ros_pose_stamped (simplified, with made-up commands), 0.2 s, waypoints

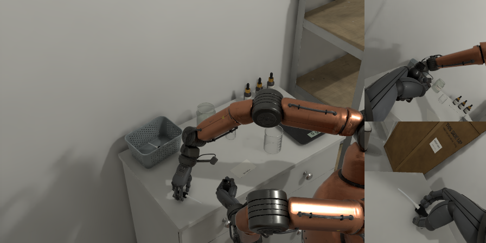R 618 -86 864, 0 -1 -100, 37 93 -1, 32, tips 12 17 105, 20 62 105, 6 62 105, -8 34 55. L 441 -44 1018, -17 -99 -1, -99 17 0, 0, tips 21 -54 89, 17 -34 56, 2 -30 52, -8 -29 47. Camera 318 1041 2218, 19 -73 -66, -98 -21 -5
right_pose: {position: {x: 0.6179, y: -0.0864, z: 0.8642}, orientation: {x: -0.191, y: -0.982, z: 0.003, w: 0.002}}
right_gripper: {position: 0.0321}
right_thumb: {thumb_x: 0.0122, thumb_y: 0.0171, thumb_z: 0.1045}
right_index: {index_x: 0.0197, index_y: 0.0618, index_z: 0.1051}
right_middle: {middle_x: 0.0055, middle_y: 0.0618, middle_z: 0.1051}
right_ring: {ring_x: -0.0081, ring_y: 0.0338, ring_z: 0.0550}
left_pose: {position: {x: 0.4414, y: -0.0436, z: 1.0185}, orientation: {x: 0.457, y: -0.543, z: 0.454, w: 0.539}}
left_gripper: {position: 0.0000}
left_thumb: {thumb_x: 0.0213, thumb_y: -0.0540, thumb_z: 0.0891}
left_index: {index_x: 0.0171, index_y: -0.0341, index_z: 0.0561}
left_middle: {middle_x: 0.0024, middle_y: -0.0301, middle_z: 0.0520}
left_ring: {ring_x: -0.0080, ring_y: -0.0287, ring_z: 0.0474}

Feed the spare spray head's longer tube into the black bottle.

right_pose: {position: {x: 0.6182, y: -0.0869, z: 0.8616}, orientation: {x: -0.191, y: -0.982, z: 0.003, w: 0.002}}
right_gripper: {position: 0.0318}
right_thumb: {thumb_x: 0.0123, thumb_y: 0.0166, thumb_z: 0.1046}
right_index: {index_x: 0.0197, index_y: 0.0619, index_z: 0.1051}
right_middle: {middle_x: 0.0055, middle_y: 0.0620, middle_z: 0.1050}
right_ring: {ring_x: -0.0081, ring_y: 0.0336, ring_z: 0.0542}
left_pose: {position: {x: 0.4412, y: -0.0434, z: 1.0190}, orientation: {x: 0.457, y: -0.543, z: 0.455, w: 0.538}}
left_thumb: {thumb_x: 0.0231, thumb_y: -0.0696, thumb_z: 0.0747}
left_index: {index_x: 0.0168, index_y: -0.0355, index_z: 0.0487}
left_middle: {middle_x: 0.0021, middle_y: -0.0344, middle_z: 0.0483}
left_ring: {ring_x: -0.0082, ring_y: -0.0322, ring_z: 0.0436}
